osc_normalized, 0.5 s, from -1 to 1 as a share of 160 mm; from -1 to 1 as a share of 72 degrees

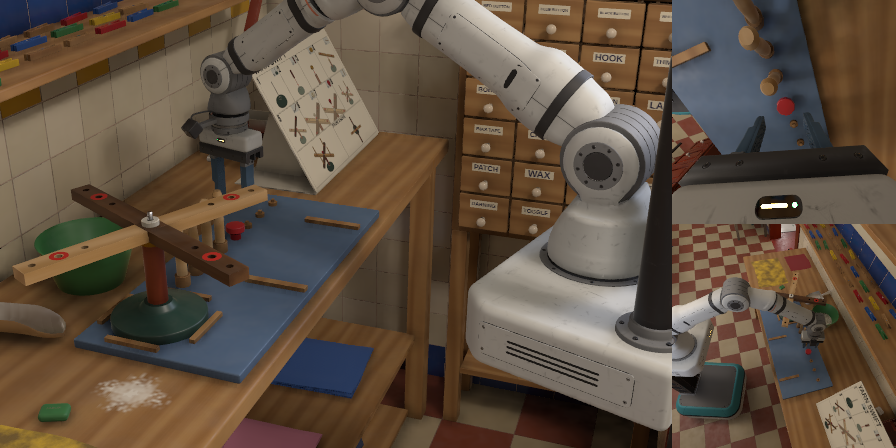R 726 65 909, -1 0 -100, 100 5 -1, 54. Base. Camera -372 1139 1539, 57 -71 -41, -78 -62 -1

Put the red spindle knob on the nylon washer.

[-0.001, -0.004, -0.086, -0.001, -0.004, -0.001, 0.02, 0.000, 0.000, 0.000]
